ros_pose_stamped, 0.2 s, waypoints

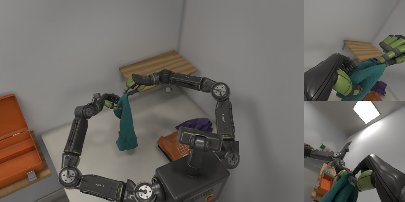R 507 91 473, 6 81 -59, 5 59 81, 0, tips 19 40 123, 16 56 125, 6 45 62, -10 43 56, -22 42 51. L 524 128 399, -20 -86 -47, -97 23 -1, 48, tips 15 -16 124, 21 -79 126, 4 -77 125, -12 -77 122, -27 -79 109. Base. Camera -451 496 1429, 62 -36 -70, -46 -89 5
right_pose: {position: {x: 0.5065, y: 0.0907, z: 0.4732}, orientation: {x: 0.034, y: 0.891, z: 0.452, w: 0.016}}
right_gripper: {position: 0.0000}
right_thumb: {thumb_x: 0.0193, thumb_y: 0.0405, thumb_z: 0.1228}
right_index: {index_x: 0.0162, index_y: 0.0560, index_z: 0.1246}
right_middle: {middle_x: 0.0063, middle_y: 0.0450, middle_z: 0.0625}
right_ring: {ring_x: -0.0099, ring_y: 0.0428, ring_z: 0.0560}
right_little: {little_x: -0.0217, little_y: 0.0419, little_z: 0.0508}
left_pose: {position: {x: 0.5240, y: 0.1283, z: 0.3986}, orientation: {x: 0.530, y: -0.675, z: 0.321, w: 0.400}}
left_gripper: {position: 0.0477}
left_thumb: {thumb_x: 0.0151, thumb_y: -0.0156, thumb_z: 0.1243}
left_index: {index_x: 0.0209, index_y: -0.0791, index_z: 0.1256}
left_middle: {middle_x: 0.0038, middle_y: -0.0775, middle_z: 0.1253}
left_ring: {ring_x: -0.0123, ring_y: -0.0774, ring_z: 0.1216}
left_little: {little_x: -0.0275, little_y: -0.0793, little_z: 0.1094}
base: {forward: 0.0000, left: 0.0000, turn_left: 0.000}

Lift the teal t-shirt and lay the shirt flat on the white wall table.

right_pose: {position: {x: 0.5066, y: 0.0907, z: 0.4731}, orientation: {x: 0.034, y: 0.891, z: 0.453, w: 0.016}}
right_thumb: {thumb_x: 0.0172, thumb_y: 0.0547, thumb_z: 0.1168}
right_index: {index_x: 0.0194, index_y: 0.0409, index_z: 0.1178}
right_middle: {middle_x: 0.0062, middle_y: 0.0444, middle_z: 0.0635}
right_ring: {ring_x: -0.0100, ring_y: 0.0431, ring_z: 0.0558}
right_little: {little_x: -0.0213, little_y: 0.0419, little_z: 0.0507}
left_pose: {position: {x: 0.5240, y: 0.1283, z: 0.3987}, orientation: {x: 0.530, y: -0.675, z: 0.321, w: 0.400}}
left_gripper: {position: 0.0365}
left_thumb: {thumb_x: 0.0152, thumb_y: -0.0240, thumb_z: 0.1232}
left_index: {index_x: 0.0209, index_y: -0.0737, index_z: 0.1252}
left_middle: {middle_x: 0.0038, middle_y: -0.0737, middle_z: 0.1249}
left_ring: {ring_x: -0.0123, ring_y: -0.0713, ring_z: 0.1216}
left_little: {little_x: -0.0275, little_y: -0.0733, little_z: 0.1094}
base: {forward: -0.0004, left: -0.0001, turn_left: 0.000}
